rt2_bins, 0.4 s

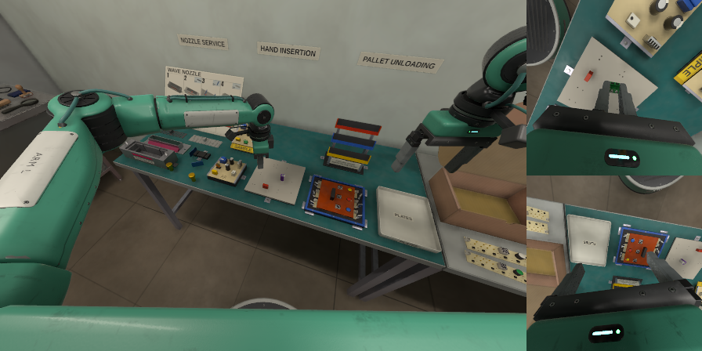R 429 -353 271, 0 0 -100, 0 100 0, 110. L 622 17 88, 1 -1 -100, 99 12 1, 16. Camera 134 -1 563, 67 1 -74, 1 -100 0

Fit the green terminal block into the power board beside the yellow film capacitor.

0 128 128 128 128 128 128 0 125 161 129 128 129 185 230
